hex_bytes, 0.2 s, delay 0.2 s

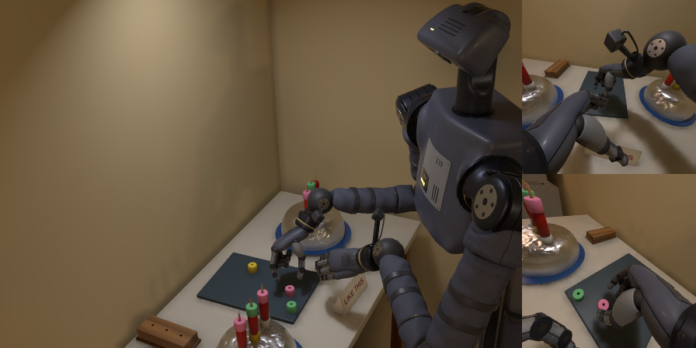R 1 1031 1310, 2 91 -40, -100 0 -4, 28, tips 15 17 125, 15 76 125, 7 44 74, -10 40 66, -21 39 60. L 147 981 1286, 7 75 66, 99 0 -11, 96, tips 15 12 123, 21 -106 124, 4 -106 125, -13 -107 122, -28 -104 102. Camera 1907, -3 48 88, 100 7 0

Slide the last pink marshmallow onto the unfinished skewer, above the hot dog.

800800800800800800B53800800800800800800800800800800800800800800800800800800800800800000800800800800800800800800800800800800800800800
